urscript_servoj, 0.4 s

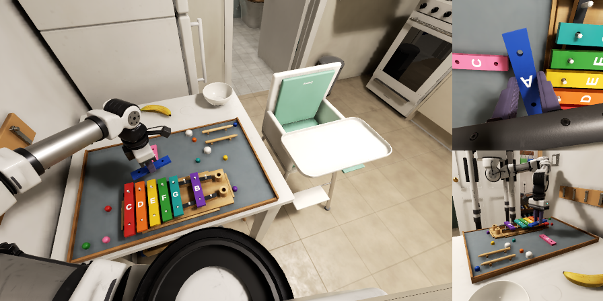R joints -81 102 101 115 83 76 32, 642 188 99, 0 0 -100, -90 -43 0, 27. Torso joints 610. Base. Camera 245 -11 645, 61 -9 -79, -14 -99 0
servoj([-1.4162, 1.7829, 1.7562, 2.0142, 1.4569, 1.3191, 0.5642])
rq_move(193)
set_torso([0.610])
set_base([0.000, 0.000, 0.0000])

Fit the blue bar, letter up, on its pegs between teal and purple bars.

servoj([-1.4448, 1.7631, 1.7206, 2.1497, 1.4865, 1.3420, 1.1263])
rq_move(255)
set_base([0.000, 0.000, 0.0001])
